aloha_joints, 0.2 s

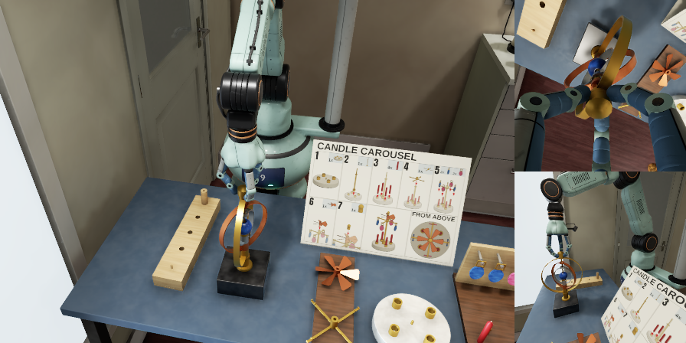R joints -2 18 93 1 65 -87, 495 17 1133, -1 1 -100, 4 100 1, 23, tips 0 -21 146, 16 8 146, -16 12 146. Torso joints 320. Base. Camera 1247 172 1769, -79 -13 -60, -17 98 1
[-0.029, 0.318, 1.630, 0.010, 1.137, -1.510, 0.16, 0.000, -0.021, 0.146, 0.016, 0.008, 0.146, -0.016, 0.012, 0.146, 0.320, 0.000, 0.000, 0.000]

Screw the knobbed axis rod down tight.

[-0.028, 0.320, 1.634, 0.007, 1.132, -1.222, 0.06, 0.000, -0.007, 0.140, -0.003, 0.000, 0.136, 0.001, -0.002, 0.136, 0.320, 0.000, 0.000, 0.000]
